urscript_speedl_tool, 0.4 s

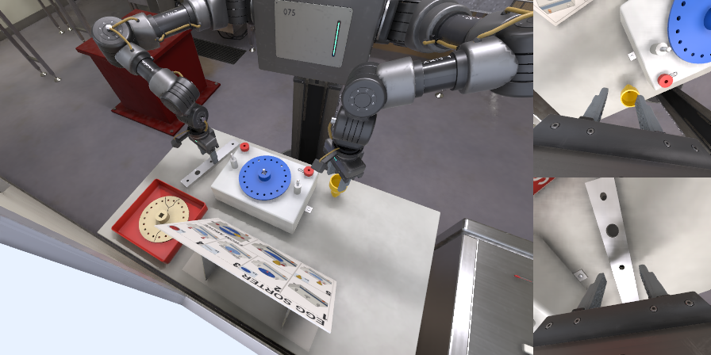R -259 738 582, 0 100 0, -74 0 68, 58. L 158 597 374, 0 100 0, -36 0 93, 48. Base. Camera 787, -5 84 54, 100 6 0

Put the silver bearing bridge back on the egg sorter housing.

speedl(in_tool([0.003, 0.001, 0.071, 0.00, 0.00, 0.00]), a=5) # right
rq_move(120) # right
speedl(in_tool([0.000, 0.000, 0.000, 0.00, 0.00, 0.00]), a=5) # left
rq_move(143) # left
set_base([0.000, 0.000, 0.000])
